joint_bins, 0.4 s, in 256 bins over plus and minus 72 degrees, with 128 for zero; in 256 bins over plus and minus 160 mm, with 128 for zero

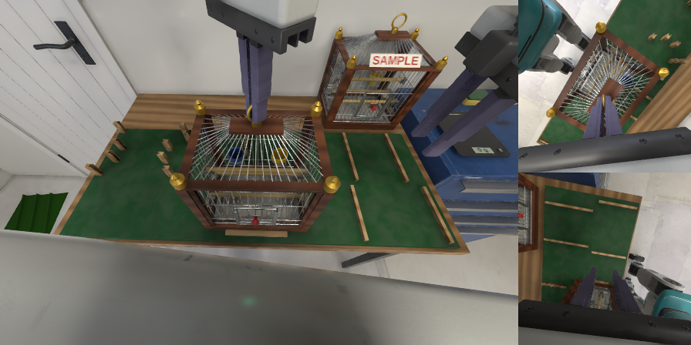R joints 137 53 -121 111 -62 89 134, 399 -258 1103, 0 0 -100, -99 -12 0, 34. L joints 110 20 -80 97 -69 104 -142, 391 43 1140, 0 0 -100, 68 73 0, 5. Torso joints 393. Base. Head 7 57. Camera 139 8 1348, 54 7 -84, 12 -99 0

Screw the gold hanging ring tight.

128 128 128 128 128 128 128 69 130 128 125 128 130 126 143 87 128 128 128 128 128 128
